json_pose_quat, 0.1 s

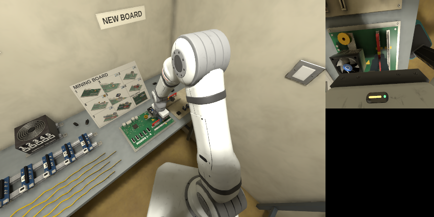R 428 268 38, 0 0 -100, -63 -78 0, 5. Base. Head 11 51. Camera -2 165 694, 62 12 -78, 20 -98 0
{"arm": {"position": [0.428, 0.268, 0.038], "rotation": [0.001, -0.943, 0.333, 0.001], "gripper": 0.005}, "base": [0.000, 0.000, 0.000], "head": [0.199, 0.887]}

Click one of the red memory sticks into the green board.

{"arm": {"position": [0.428, 0.268, 0.040], "gripper": 0.016}}
